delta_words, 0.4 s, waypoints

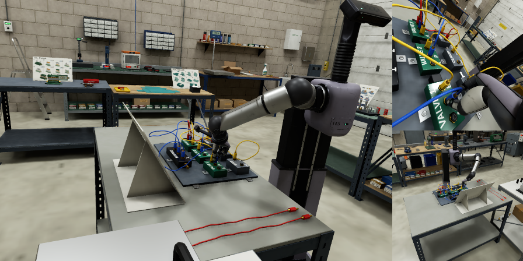R 122 430 1053, -16 98 9, 61 2 79, 2, tips 14 28 104, 13 48 105, 6 38 53, -8 36 47. Base. Camera 503, 2 29 96, 100 -8 0

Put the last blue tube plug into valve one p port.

R left 1 up 3 away 1 tipaway 0 open 5t500496500i500504500m500500501r500500500 B500500500
